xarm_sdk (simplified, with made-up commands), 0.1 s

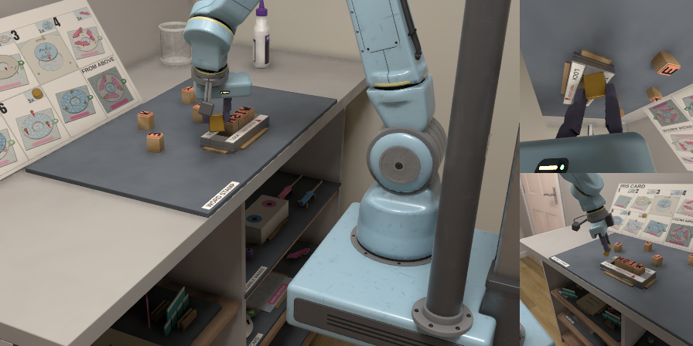R 458 -29 86, 18 -21 -96, 78 63 1, 28. Camera -181 1051 573, 40 -81 -44, -90 -44 0
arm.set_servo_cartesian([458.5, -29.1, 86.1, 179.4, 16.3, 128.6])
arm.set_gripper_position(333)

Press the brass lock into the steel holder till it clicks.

arm.set_servo_cartesian([459.9, -38.5, 84.6, 179.7, 23.5, 116.7])
arm.set_gripper_position(0)
